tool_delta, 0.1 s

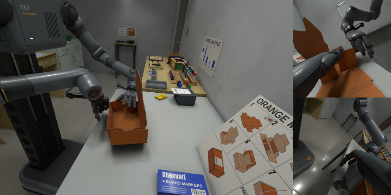R -199 425 588, 5 100 -1, 3 1 100, 29, tips 17 15 123, 26 77 125, 6 44 75, -13 41 67. L -89 441 660, -16 78 -61, -18 58 79, 30, tips 63 -101 73, 33 -142 97, 6 -153 101, -22 -144 97. Base. Camera 1249, 4 47 88, 100 -8 0

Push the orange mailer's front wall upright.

R497510500500500500500t500500500i500500500m500499500r500500501 L501506506499502498498t495498500i500500500m500501501r501503503 B500500500
